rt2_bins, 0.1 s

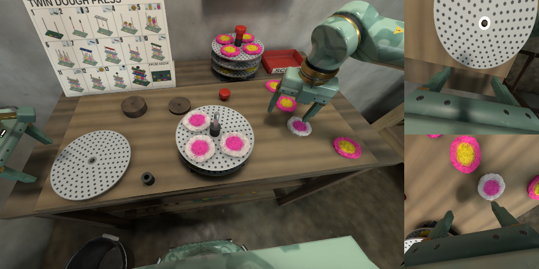R 480 -292 86, 0 1 -100, -49 -87 -1, 87. L 423 379 69, 0 0 -100, -100 -1 0, 93. Base. Head -7 56. Camera 205 -8 430, 55 -7 -83, -12 -99 0

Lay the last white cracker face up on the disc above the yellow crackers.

0 127 115 123 128 128 114 53 128 128 128 128 128 128 39 128 128 128 128 128
